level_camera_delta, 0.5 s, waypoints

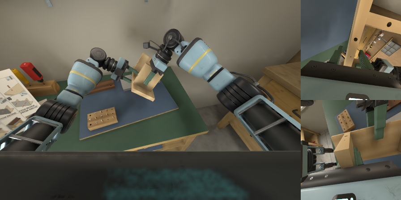R -21 358 422, -56 79 -25, -11 22 97, 18. L -80 399 493, 83 56 -4, 55 -80 25, 50. Base. Head 0 50. Camera 583, 0 77 64, 100 0 0

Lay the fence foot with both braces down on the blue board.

R500498500502500501483 L500499499500500500451 B500500500
